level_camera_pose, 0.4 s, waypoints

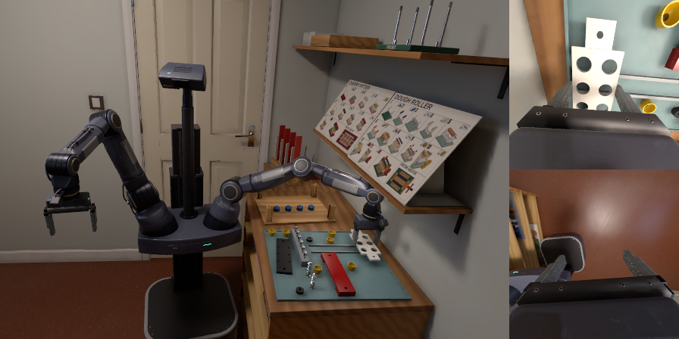R -545 591 873, 0 100 0, -96 0 -28, 110. L 503 729 1095, 0 100 0, -100 0 -8, 79. Base. Camera 772, 2 37 93, 100 -7 0
R364648468500600500404500472110 L626682524500600500400500492079 B500500500

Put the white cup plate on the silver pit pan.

L600678523500600500400500492071
